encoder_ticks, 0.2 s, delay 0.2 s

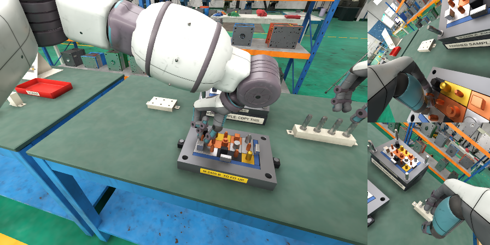R joints 145 66 -96 115 80 -69 39, 729 -282 185, -1 0 -100, 98 22 -1, 29, tips 21 33 153, 33 82 155, 9 83 155. L joints 147 25 -112 112 85 -106 134, 667 81 58, -15 12 -98, -57 -82 -1, 2, tips 21 -41 153, 24 -71 156, 9 -56 79. Torso joints 282. Base. Camera 260 25 424, 76 23 -61, 29 -96 0
3703,2803,961,3357,2961,1267,2494,29,21,33,153,33,82,155,9,83,155,3718,2330,769,3326,3013,846,3573,2,21,-41,153,24,-71,156,9,-56,79,282,0,0,2048

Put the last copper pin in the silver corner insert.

3658,2706,951,3211,2961,1332,2423,29,21,34,153,33,82,155,9,83,155,3722,2331,772,3327,3019,844,3570,7,21,-37,153,24,-75,155,9,-56,79,282,0,0,2048
